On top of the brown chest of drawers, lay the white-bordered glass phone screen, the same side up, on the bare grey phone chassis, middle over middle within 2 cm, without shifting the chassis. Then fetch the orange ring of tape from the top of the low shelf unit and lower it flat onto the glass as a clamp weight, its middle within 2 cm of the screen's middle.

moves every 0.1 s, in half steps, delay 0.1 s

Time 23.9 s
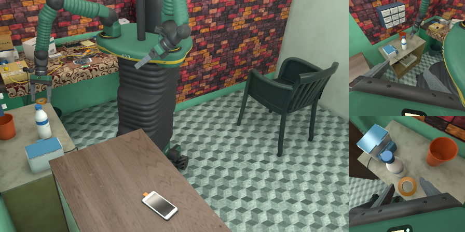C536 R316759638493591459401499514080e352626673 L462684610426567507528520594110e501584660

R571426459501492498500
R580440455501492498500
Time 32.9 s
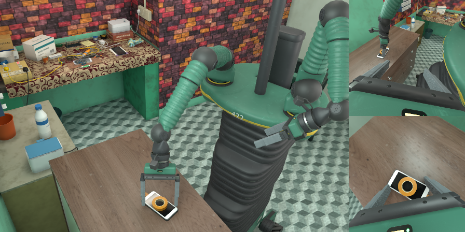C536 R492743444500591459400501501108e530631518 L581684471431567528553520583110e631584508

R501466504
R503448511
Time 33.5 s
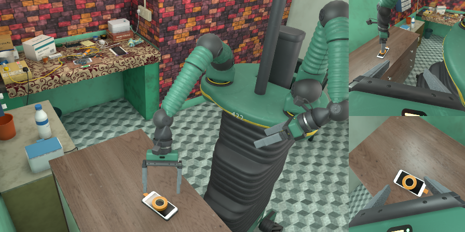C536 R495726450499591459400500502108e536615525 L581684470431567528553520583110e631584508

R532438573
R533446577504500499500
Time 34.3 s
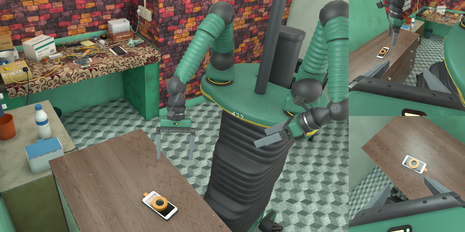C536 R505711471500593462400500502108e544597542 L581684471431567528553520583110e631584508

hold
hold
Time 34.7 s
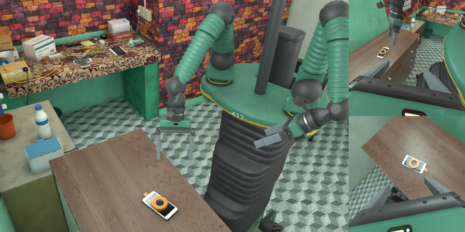C536 R505711471500593463400500501108e544597542 L581684471431567528553520583110e631584508

hold
hold
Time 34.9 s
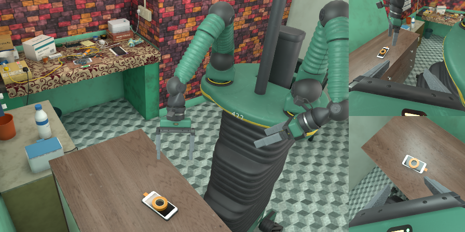C536 R505711471500593463400500501108e544597542 L581684471431567528553520583110e631584508

hold
hold
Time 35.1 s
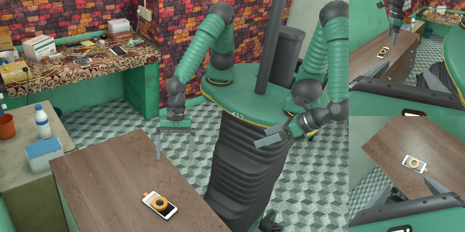C536 R505711471500593463400500501108e544597542 L581684471431567528553520583110e631584508

hold
hold
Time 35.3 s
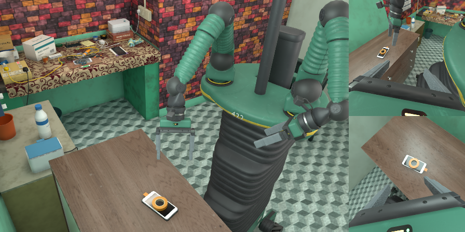C536 R505711471500593463400500501108e544597542 L581684471431567528553520583110e631584508

hold
hold
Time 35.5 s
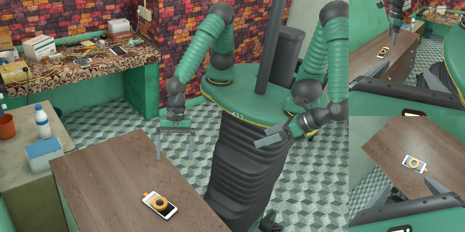C536 R505711471500593463400500501108e544597542 L581684471431567528553520583110e631584508

done
